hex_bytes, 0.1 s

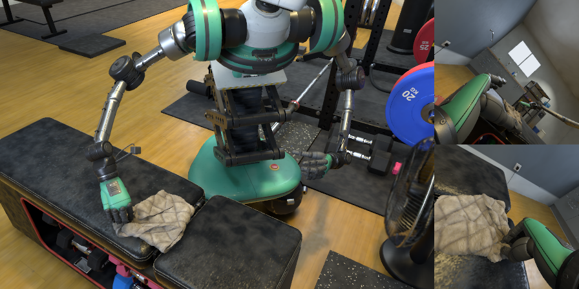R -266 780 677, 5 100 4, 48 1 -88, 0, tips 15 35 124, 22 51 126, 3 49 125, -13 47 122, -28 49 110. L 290 700 868, -99 -17 -1, -6 29 96, 96, tips 15 12 123, 21 -106 124, 4 -106 125, -13 -107 122, -28 -104 102. Camera 1268, 1 59 80, 100 -1 0

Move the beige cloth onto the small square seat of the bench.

85183273A800800801FFF8008008008008008008008008008008008008008008007FB8017FB7FF800800000800800800800800800800800800800800800800800800
